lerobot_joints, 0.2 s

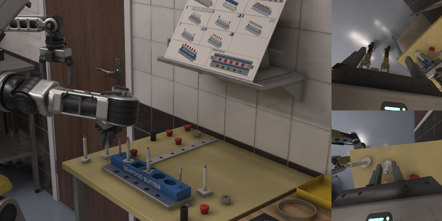R joints 23 89 -34 125 -82 64 -41, 339 -291 60, 12 37 -92, 95 -30 0, 27. L joints 118 5 -96 82 -62 91 -104, 401 -48 248, 0 0 -100, 0 -100 0, 110. Torso joints 433. Base. Camera -1106 -1205 757, 86 40 -32, 43 -90 0
{"right_j1.pos": 22.8, "right_j2.pos": 88.7, "right_j3.pos": -33.8, "right_j4.pos": 124.9, "right_j5.pos": -82.5, "right_j6.pos": 63.6, "right_j7.pos": -40.9, "right_grip.pos": 25, "left_j1.pos": 117.9, "left_j2.pos": 4.8, "left_j3.pos": -95.9, "left_j4.pos": 82.2, "left_j5.pos": -62.1, "left_j6.pos": 90.6, "left_j7.pos": -103.7, "left_grip.pos": 100, "t1.pos": 432.8, "forward.pos": 0.0, "left.pos": 0.0, "turn_left.pos": 0.0}

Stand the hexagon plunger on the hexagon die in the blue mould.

{"right_j1.pos": 22.9, "right_j2.pos": 88.7, "right_j3.pos": -33.7, "right_j4.pos": 124.9, "right_j5.pos": -82.4, "right_j6.pos": 63.7, "right_j7.pos": -40.9, "right_grip.pos": 0, "left_j1.pos": 117.9, "left_j2.pos": 4.8, "left_j3.pos": -95.9, "left_j4.pos": 82.2, "left_j5.pos": -62.1, "left_j6.pos": 90.6, "left_j7.pos": -103.7, "left_grip.pos": 100, "t1.pos": 432.8, "forward.pos": 0.0, "left.pos": 0.0, "turn_left.pos": 0.0}
